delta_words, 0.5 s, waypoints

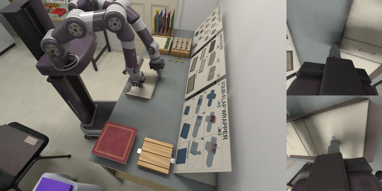R -42 769 684, 18 96 22, -28 26 -92, 0. L 94 751 775, 24 97 -7, -93 25 27, 0. Base. Camera 1604, -3 79 61, 100 3 0

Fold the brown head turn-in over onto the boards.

R down 9 tipaway 0 L left 18 down 15 away 5 tipleft 1 open 1 B500500500
